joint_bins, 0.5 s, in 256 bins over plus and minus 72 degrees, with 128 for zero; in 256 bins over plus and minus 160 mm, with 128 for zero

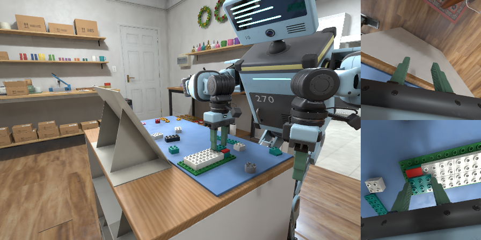R joints 115 8 -83 81 -99 95 -17, 534 12 57, 0 0 -100, 100 -3 0, 41. L joints 127 50 -98 100 -88 84 -27, 538 272 68, 1 0 -100, 97 23 1, 45. Torso joints 317. Base. Camera 1013 414 304, -59 -77 -24, -79 61 -2

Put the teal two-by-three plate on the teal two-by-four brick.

126 128 127 127 126 126 127 83 128 128 128 128 128 128 128 105 128 128 128 128
